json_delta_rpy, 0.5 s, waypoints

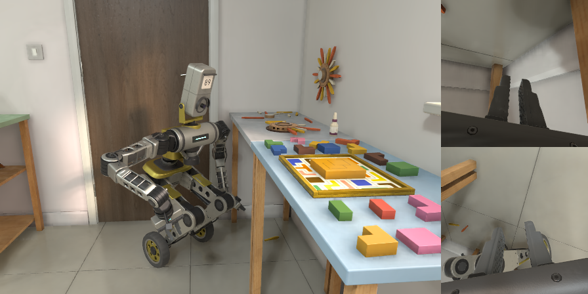R 382 -410 495, -8 39 -92, -30 -89 -35, 28. L 19 495 161, 19 73 -65, -92 37 15, 13. Base. Camera 1255 -1100 1145, -65 71 -26, 74 67 0

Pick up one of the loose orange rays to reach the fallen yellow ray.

{"right": {"position": {"x": -0.1, "y": -0.1, "z": -0.7}}, "left": {"position": {"x": 72.6, "y": -78.0, "z": -105.8}, "rotation": {"roll": -26.8, "pitch": 1.0, "yaw": 21.6}}, "base": {"forward": 0.1, "left": 0.1, "turn_left": 0.0}}
